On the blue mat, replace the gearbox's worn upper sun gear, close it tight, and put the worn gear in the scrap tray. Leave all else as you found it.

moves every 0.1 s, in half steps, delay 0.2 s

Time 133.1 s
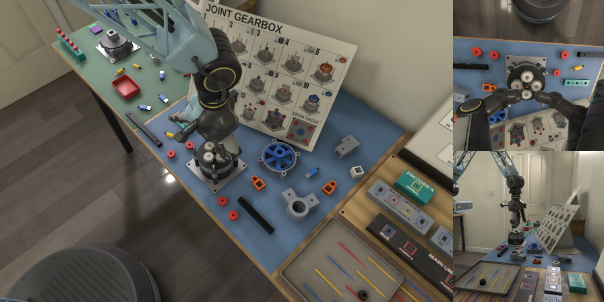C559 R490658349495600505432493573021t500476658i530625657m500521660r470623658e425502315

R502530501501500498500
R498516499
Re498502506
hold
hold
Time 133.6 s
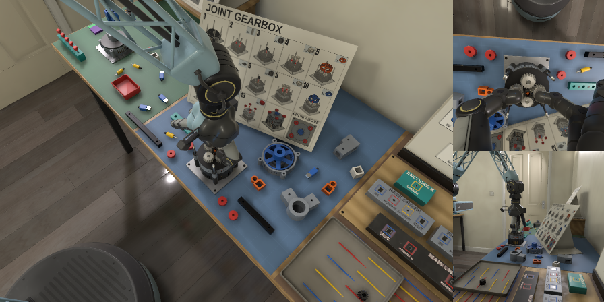C559 R490665349495600505432493573021t500477657i530625657m500521660r470623658e428505317

R500500500t500501501m500498500
Rt500505501m500495500
Rm500495500
Rt500504500m500495500
Rt500504500m500495500
Rt500500499i500499501m500497498r500501499
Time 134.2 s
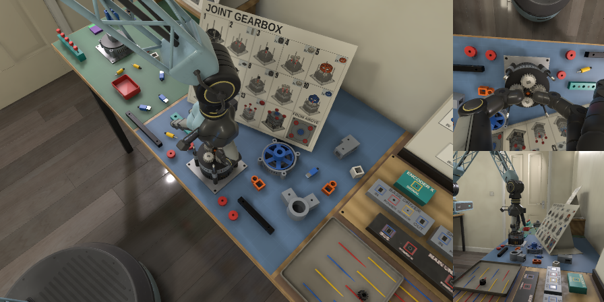C559 R490665349496600505432493573014t500480658i530625657m500517660r470623658e428505318

Rt500502498i500496504m500494496r500498502
Ri500492507r500493506
Rt500504498i500492507m500493496r500490508
Ri500492507m500493497r500490507
Ri500491507r500492505
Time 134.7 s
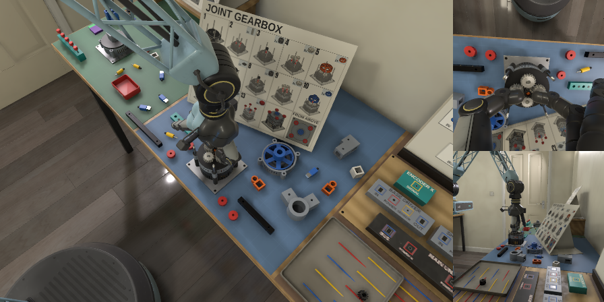C559 R490665349496600505432493573013t500480658i530622660m500516660r470621661e428505318

Rr500493504
Ri500494504r500492505
R500498500r500492505
R500488500r500492505
R500476500i500497502
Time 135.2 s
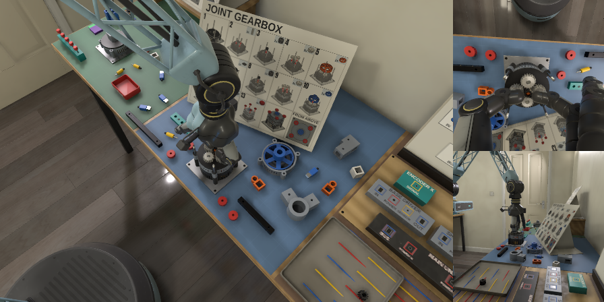C559 R490665349496600505432493573013t500480658i530609670m500516661r470605671e428505318

R500466500
R500466500
R500468500
R500470500
R500482500
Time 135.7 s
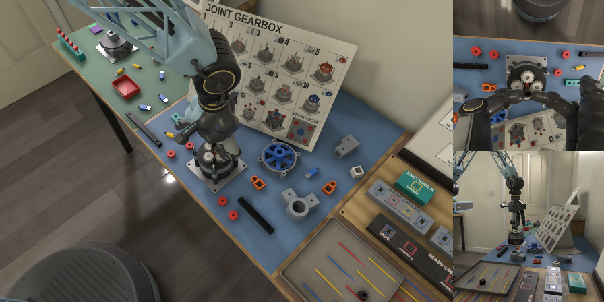C559 R490659349496600505432493573013t500480658i530605672m500516661r470599675e425502316

R500494500
hold
hold
R507484485500496500500
R515472469500492500500
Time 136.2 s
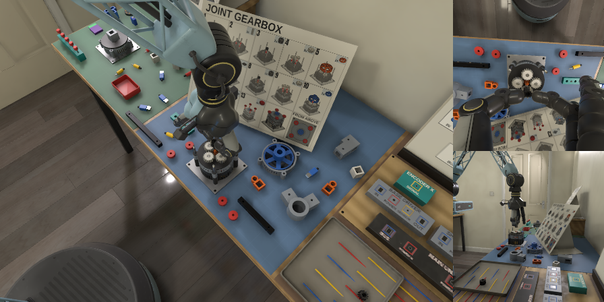C559 R490655349495600505432493573013t500480658i530605672m500516661r470599675e423500315

R529468435500484500500
R540478407500474500500
R549488384499468502500e527496439
R553496375500466500500e532504438
R553516375500466500500e544514438
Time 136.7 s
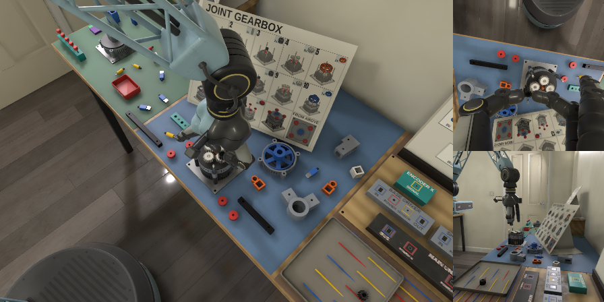C559 R497650334495600504422493562013t500480658i530605672m500516661r470599675e424497307

R551536381500466500500e555526440
R544566400500472500500e563540452
R532588423500478500500
R519596451500486500500
R513590473
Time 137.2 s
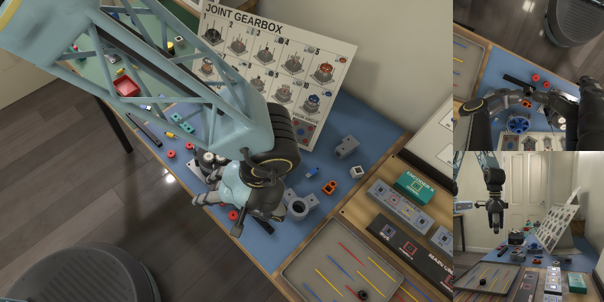C559 R509659305493600503407493537013t500480658i530605672m500516661r470599675e436502291

R505578489499498497500
R502566494499498497500e536538487
R499550497e527530487
R498534499e517522492
R499516502e507510500
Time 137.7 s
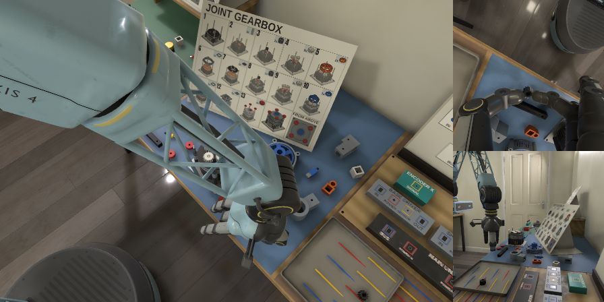C559 R512680299493600503405493532013t500480658i530605672m500516661r470599675e450515287

Re502502501
R500500500
hold
Rt500503499m500495497
Rt500501499m500498499
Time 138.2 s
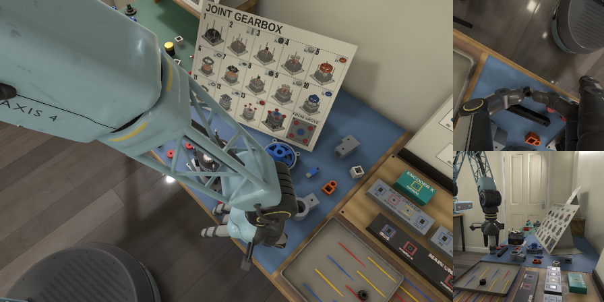C559 R512683299494600503405493532013t500480658i530605672m500516661r470599675e452518286

Rt500499500m500501500
hold
Rt500498500m500502500
Rt500497500i500507495m500504500r500510494
Ri500513490m500504500r500514491
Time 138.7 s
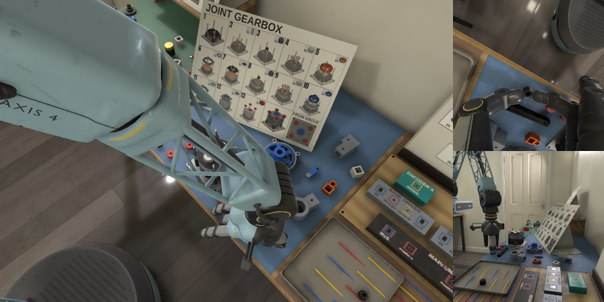C559 R511683299494600503405493532014t500480658i530605672m500517661r470599675e452518286

Ri500514489r500515490
Ri500512490r500514490
Ri500508493r500513490
Ri500505496
R500498500i500503498
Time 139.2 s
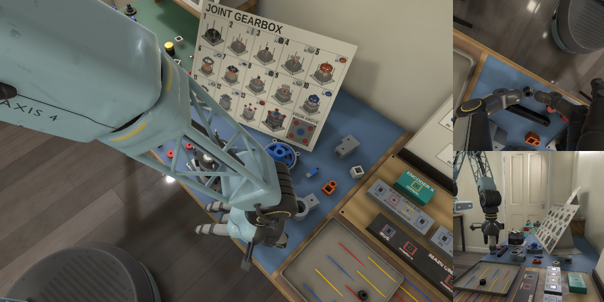C559 R511683299494600503405493532020t500477658i530619661m500521661r470615665e452518286

R500494500i500502499r500502498
R503478499
R509458496500502500500r500501499
R535444482500510500500
R566442466500518500500
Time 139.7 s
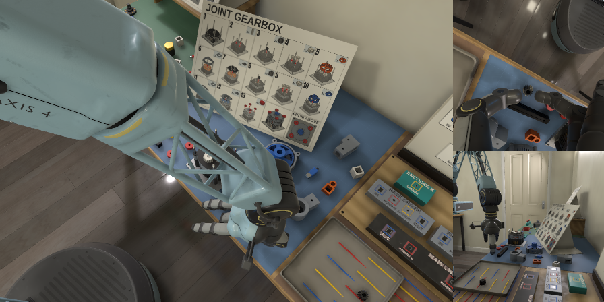C559 R512680299494600503406493532021t500477658i530625657m500521661r470624658e452517285

R596456449500526500500
R612472438500530500500
R619488435499532502500e545558481
R622496438500532500500e551568483
R616502443500530500500
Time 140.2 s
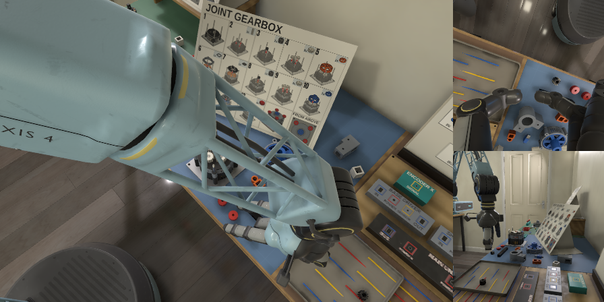C559 R533669288494600504414493550021t500477658i530625657m500521661r470624657e453518280

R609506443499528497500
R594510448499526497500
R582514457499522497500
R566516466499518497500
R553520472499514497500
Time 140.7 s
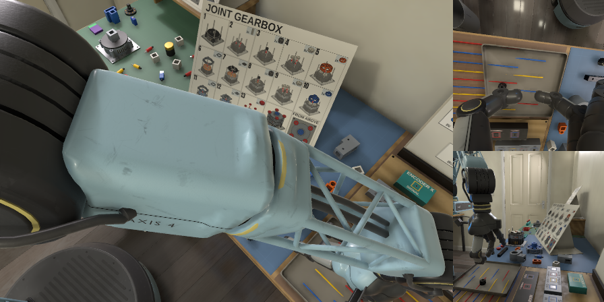C559 R558669274494600505428492569021t500477658i530625657m500521661r470624657e466537274

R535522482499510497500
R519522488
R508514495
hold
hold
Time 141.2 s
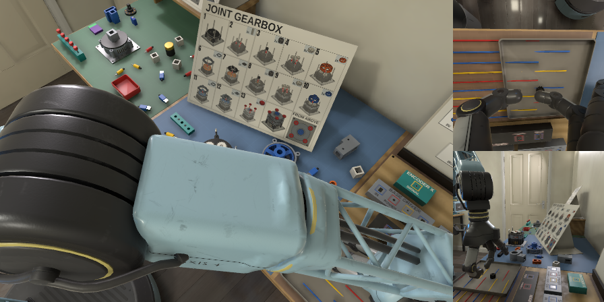C559 R571675268495600505436493577021t500477658i530625657m500521661r470624657e472551271

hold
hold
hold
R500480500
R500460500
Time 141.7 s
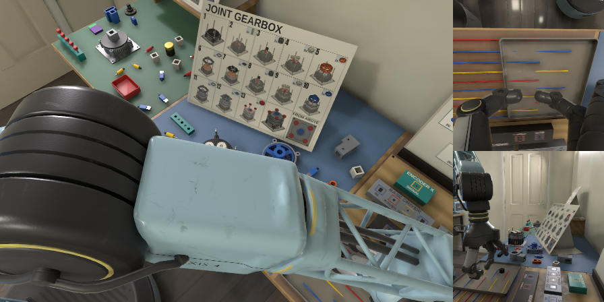C559 R571675268496600505436493577021t500477658i530625657m500521661r470624657e472552271

R500440500
R500436500e487470509
R502438501e487472509
R501446503
R500458500
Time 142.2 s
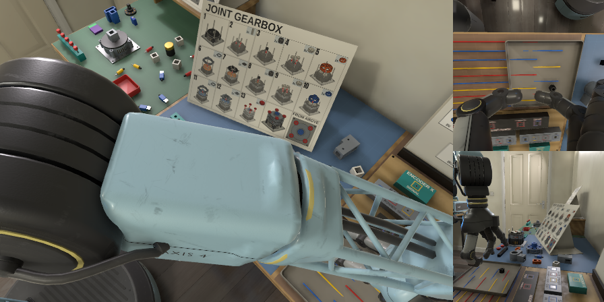C559 R571663268496600505436493577021t500477658i530625657m500521661r470624657e470546271

R500472500
R500486500
hold
hold
hold
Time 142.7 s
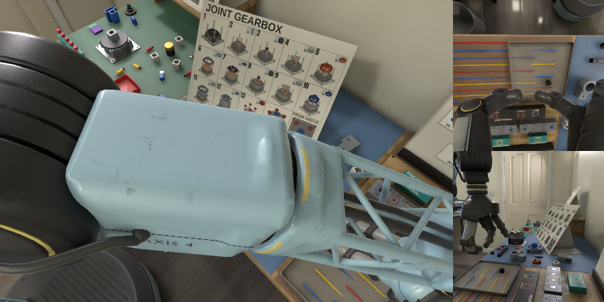C559 R571655268496600505436493577021t500477658i530625657m500521661r470624657e468541272

R500500500500502500500
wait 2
R498500503500514500500
R497500505500530500500
R496498510500552500500
R494498513500568500500
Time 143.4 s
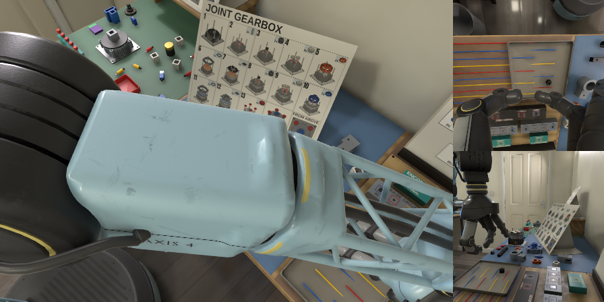C559 R571655268496600506439493579021t500477658i530625657m500521661r470624657e468541272

R493498515500582500500
R492498516500588500500
R492500516498592499500
R492500516498592499500e490488550
R493498515500592500500e489492552
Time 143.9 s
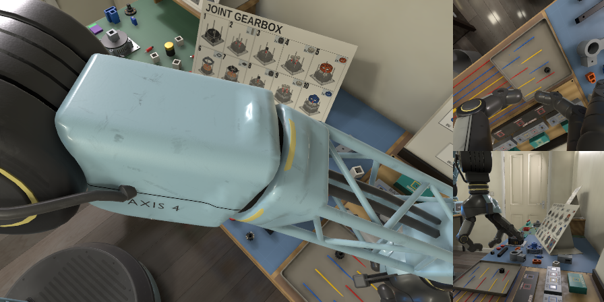C559 R570655271500600507498493600021t500477658i530625657m500521661r470624657e466538278

R494498517500592500500
R492500516500592500500
R494500517498590499500
R492498516498588499500
R494498517500588500500
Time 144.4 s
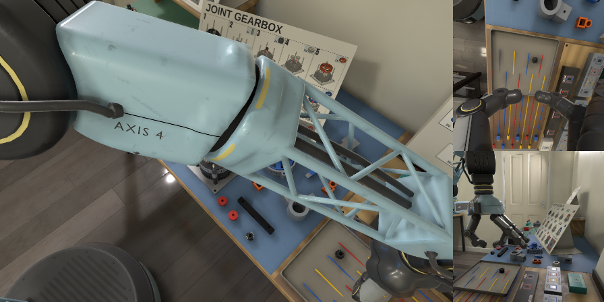C559 R568655275505600505573493568021t500477658i530625657m500521661r470624657e463536291

R494500517500588500500
R495500516500588500500e493518557
R495500516498586499500
R494500517498586499500
R495500516500586500500
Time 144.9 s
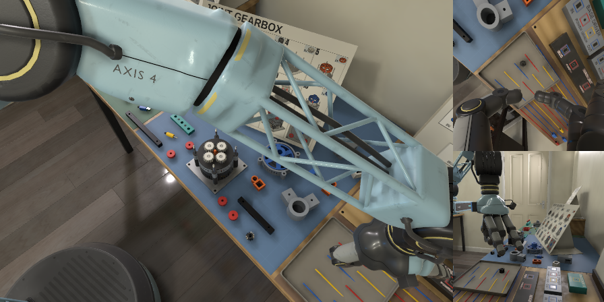C559 R567655279507600500600493495021t500477658i530625657m500521661r470624657e460537304

R495500516500588500500
R495502516500586500500
R494502517500584500500e496538547
R495508516500582500500e501548548
R497520517498582499500
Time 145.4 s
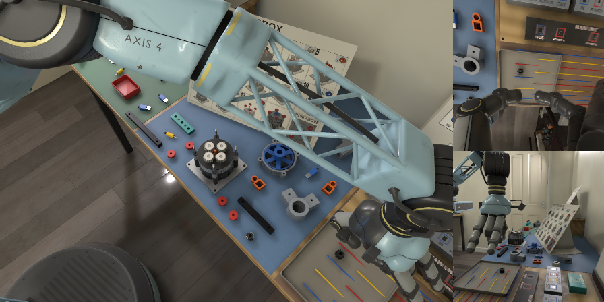C559 R565655283505600495566493425021t500477658i530625657m500521661r470624657e459543316

R497534512498576499500
R495552511500568500500
R497562508500552500500
R497564505500534500500
R498554503500518500500
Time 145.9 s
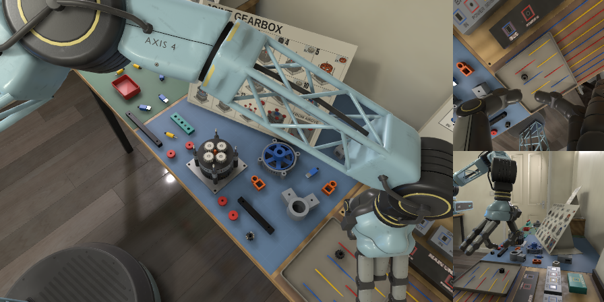C559 R564662287500600493502493400021t500477658i530625657m500521661r470624657e460555325

R499542502e507530504
R500528500
hold
hold
hold
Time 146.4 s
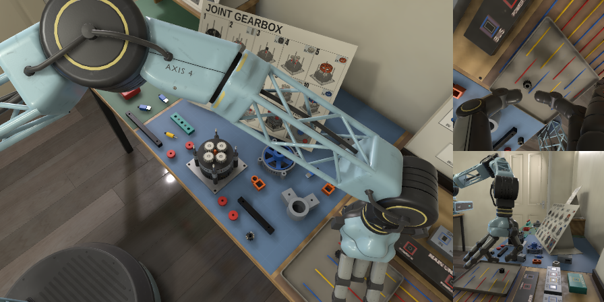C559 R564675288499600493485493401021t500477658i530625657m500521661r470624657e462564326

hold
R500500500
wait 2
R499518502500504500500
R499534502500508500500
R500540500
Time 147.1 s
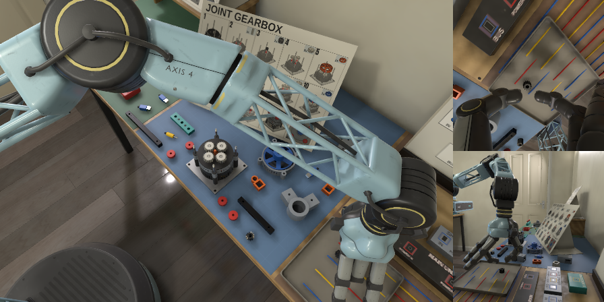C559 R564675288499600493485493401021t500477658i530625657m500521661r470624657e462564326

R500530500
R498516499
hold
R500500500
hold
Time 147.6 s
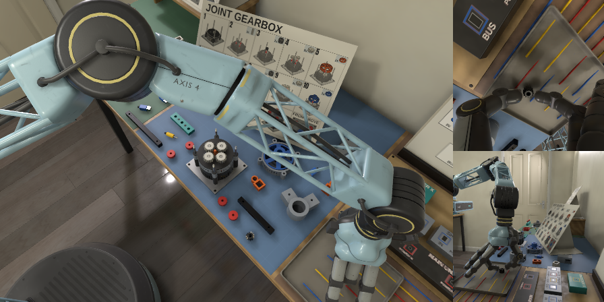C559 R564683288498600493482493402021t500477658i530625657m500521661r470624657e463569325

Rt500502500m500497499
Rt500505500m500494499
hold
Rt500504500m500495500
Rt500499500m500499500
Rt500500499i500499501m500497498r500498501
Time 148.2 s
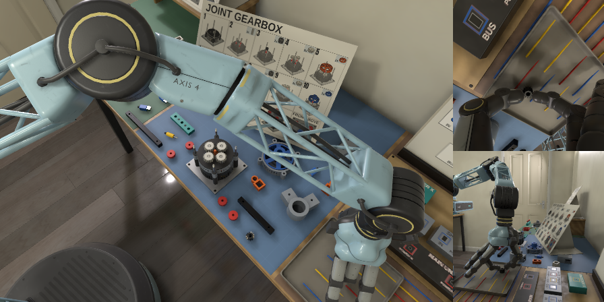C559 R564683288499600493482493402013t500480658i530625657m500517660r470624657e463569325

Rt500502497i500495504m500494496r500493506
Rt500503498i500491508m500495497r500493506
Rt500504498m500494498r500492506
Ri500492506r500492506
Ri500492506r500492506
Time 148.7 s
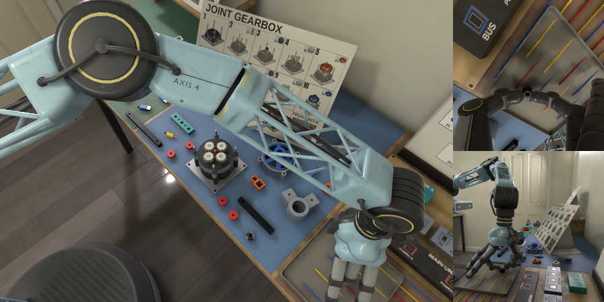C559 R564683288499600493482493402013t500479658i530619662m500516660r470618662e463569325

Ri500492506r500492505
Ri500492505r500492505
R500498500i500497502r500492505
R500486500i500499501m500494497r500492505
R500476500i500498501r500492504
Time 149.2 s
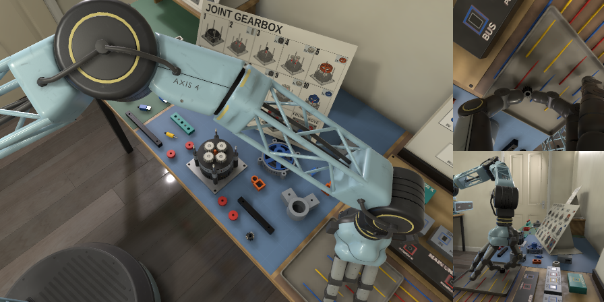C559 R564683288499600493482493402013t500479658i530606671m500516660r470606670e463569325

R500468500i500499500
R500472500
R500482500i500506496r500497501
hold
hold
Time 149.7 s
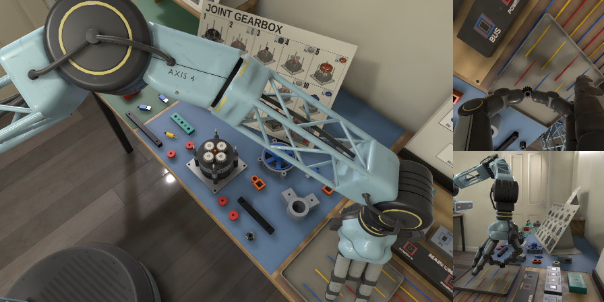C559 R564677288499600493482493402013t500479658i530601675m500516660r470597675e463565326

hold
R497476501
R494450501500496500500e489472507
R486416503500486500500e476446511
R472400506500472500500e464424515
R451400510500450500500e448400519
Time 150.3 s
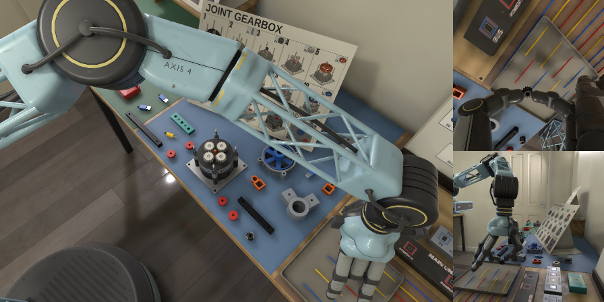C559 R564674288499600493482493402013t500479658i530603673m500516660r470595676e461562326

R432416514499430502500e438394520
R423444517499422502500e434398515
R421468516499418502500e437408505
R419484515499416502500e441414496
R417492516499416502500e445416486
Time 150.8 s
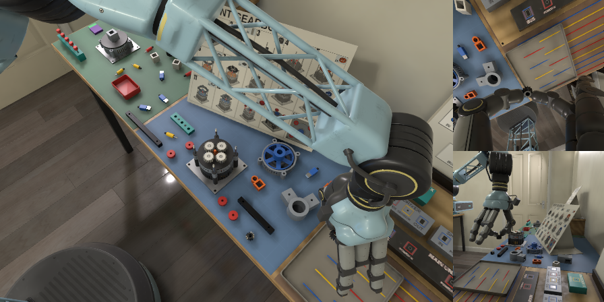C559 R552651291502600493523493403013t500479658i530603673m500516660r470595676e447537331

R416498518499414502500e447420479
R416500520498412503500
R418498521498410503500
R420498525501408503500
R424500530501408503500
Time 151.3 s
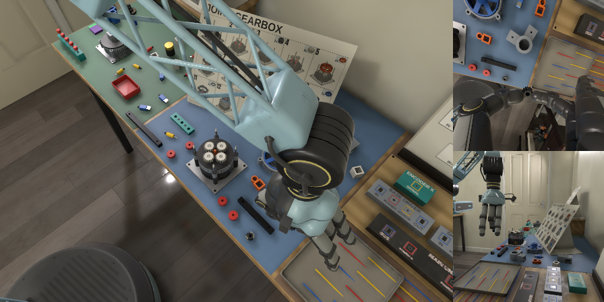C559 R529648296507600497588492453013t500480658i530603673m500516660r470595676e433515326

R432500540501406503500
R438500546499406502500e471458460
R445498550499406502500e476466466
R449500555501406503500e482474469
R459500561501406503500e489480472
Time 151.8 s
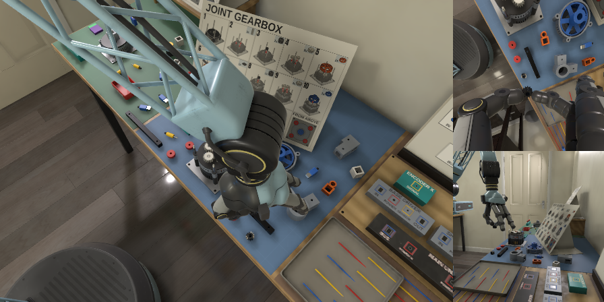C559 R511648305507600502593492535013t500479658i530603673m500516660r470595676e423500314

R463500566502406501500e493486477
R470498573502406501500
R472500577502406501500
R474500578502406501500
R474502578502406501500
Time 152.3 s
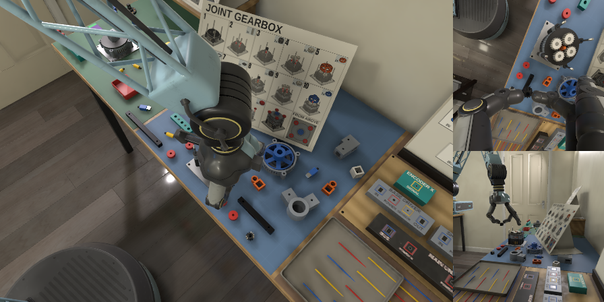C559 R500648319504600506542493590013t500479658i530603673m500516660r470595676e419495308

R475504574500410500500
R477510570500416500500
R478516564502424501500e516516512
R483524553502436501500
R488538537500458500500
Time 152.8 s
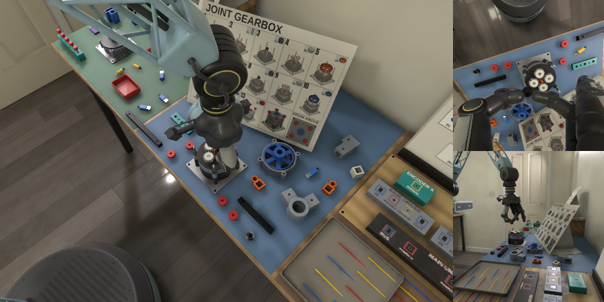C559 R494649339498600506461493592013t500479658i530603673m500516660r470595676e422496307

R493546519500478500500
R497544508
R500532500
R498518499
hold
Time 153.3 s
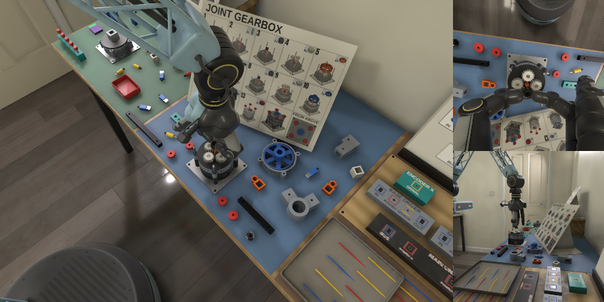C559 R490658349495600505427493568013t500480658i530603673m500516660r470595676e427502311

hold
hold
R500498500500498500500
hold
R500500500
hold
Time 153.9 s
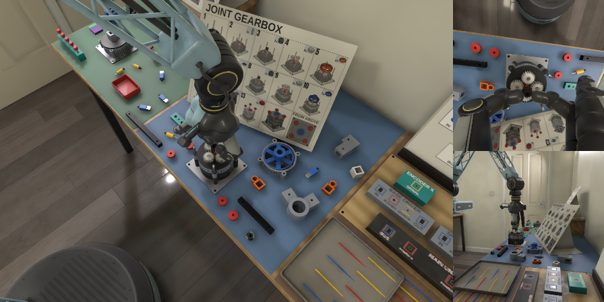C559 R490661349495600505427493568013t500480658i530603673m500516660r470595676e429503311

hold
R500502500500502500500
R500506500500504500500t500503499m500493496
R500510500
R500510500
R500510500
R500512500
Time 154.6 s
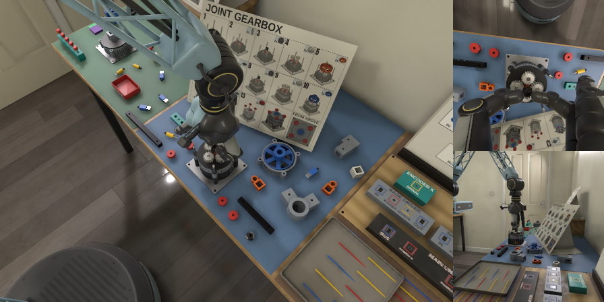C559 R490661349495600505428493569013t500479658i530603673m500515660r470595676e429503312

R500512500
R500512500
R500512500
R500512500
R500500500
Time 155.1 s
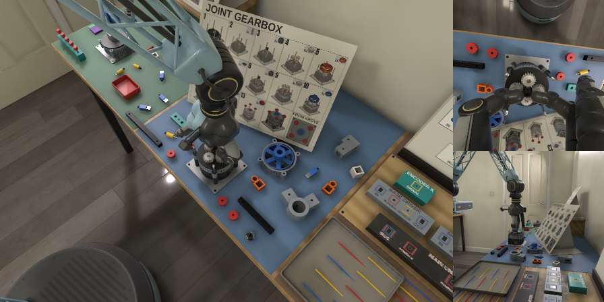C559 R490665349495600505428493569013t500479659i530603673m500515660r470595676e431505312

hold
hold
hold
hold
hold
